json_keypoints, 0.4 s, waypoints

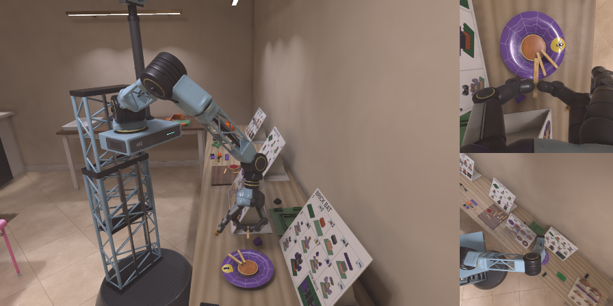R 722 -30 124, 6 -30 -95, -89 -46 9, 3, tips 0 -16 158, 30 109 168, 0 11 160, -30 110 169. Base. Camera 1153 -839 792, -50 80 -34, 85 53 -2
{"arm": {"points": [714.8, 5.9, 238.8, 732.6, -24.6, 123.5, 712.0, -35.3, 125.5], "thumb": [0.0, -15.6, 157.8], "index": [30.3, 109.3, 168.1], "middle": [0.0, 11.0, 160.0], "ring": [-30.3, 109.6, 168.5]}, "base": [0.0, 0.0, 0.000]}

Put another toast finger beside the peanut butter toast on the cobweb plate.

{"arm": {"points": [731.4, -13.5, 183.7, 744.7, -41.4, 67.3, 726.7, -49.9, 69.0], "thumb": [0.0, -13.1, 156.6], "index": [30.3, 109.2, 168.2], "middle": [0.0, 7.9, 158.3], "ring": [-30.3, 109.5, 168.6]}}
